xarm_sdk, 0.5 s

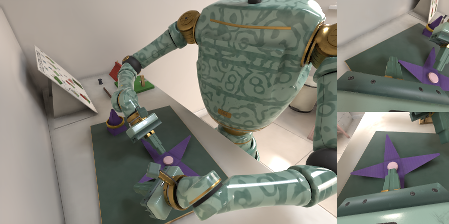R 457 -62 44, -4 75 -66, 100 6 0, 0. L 599 5 62, 22 -82 -53, -97 -26 0, 0. Camera 737 263 504, -58 -58 -58, -70 72 -3
right.set_servo_cartesian([456.7, -61.7, 43.7, 179.6, -49.0, 93.6])
right.set_gripper_position(0)
left.set_servo_cartesian([599.0, 4.8, 62.2, -179.8, -58.0, -75.0])
left.set_gripper_position(0)

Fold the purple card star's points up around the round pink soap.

right.set_servo_cartesian([455.9, -60.4, 18.4, 179.7, -49.0, 93.5])
left.set_servo_cartesian([584.2, -4.4, 27.8, -179.9, -58.0, -74.4])
